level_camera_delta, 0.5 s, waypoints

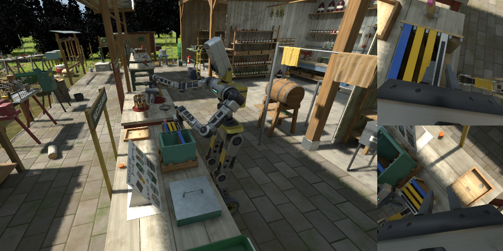R -330 543 1500, -12 87 -47, -96 1 26, 32. L -97 723 1448, -14 82 56, 97 0 25, 26. Base. Camera 901, -1 46 89, 100 1 0

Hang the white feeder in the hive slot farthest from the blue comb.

R500500500 L496536512500500500500 B500500500
